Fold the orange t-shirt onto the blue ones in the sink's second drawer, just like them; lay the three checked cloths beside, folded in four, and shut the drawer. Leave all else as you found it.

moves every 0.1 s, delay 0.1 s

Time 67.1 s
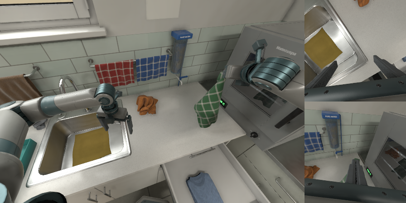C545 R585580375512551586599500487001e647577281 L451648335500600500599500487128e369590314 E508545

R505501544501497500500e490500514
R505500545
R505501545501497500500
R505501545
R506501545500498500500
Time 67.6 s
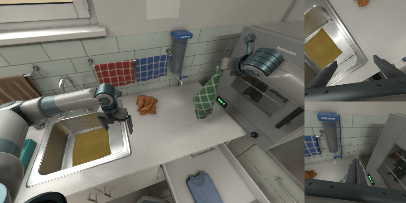C545 R587580392509551586599500489001e643577286 L451648335500600500599500487128e369590313 E508545

R505501545500498500500
R505501545501498500500
R505501544501497500500
R505503542e484499518
R505510535500498500500
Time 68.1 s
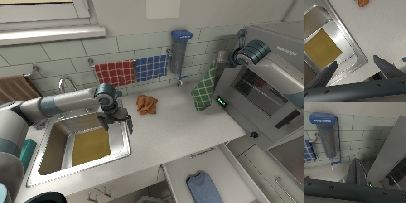C545 R589582412506551586600500493001e637578293 L451648335500600500599500487128e369590313 E508545

R504518527
R504528517499499500500
R504536508498500500500
R504541498497500500500
R505542491496500500500
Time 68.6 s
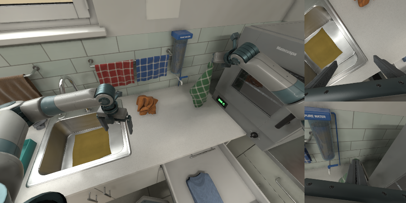C545 R590588423504552586600500495001e633580297 L451649335500600500599500487128e369590313 E508545

R506542482495500501500
R507539476493500501500e509510486
R507538471492500501500e511508484
R509537469492500500500e512506483
R508538468492500500500
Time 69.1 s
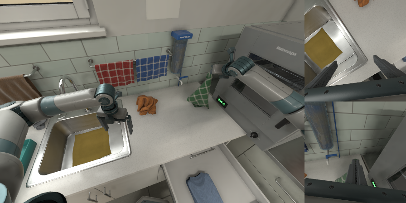C545 R592605418504557582600501495001e635586292 L451649335500600500599500487128e369590313 E508545

R509537468491500500500
R508537468491500501500
R509537468491500501500
R508537468491500501500
R508537468491500501500
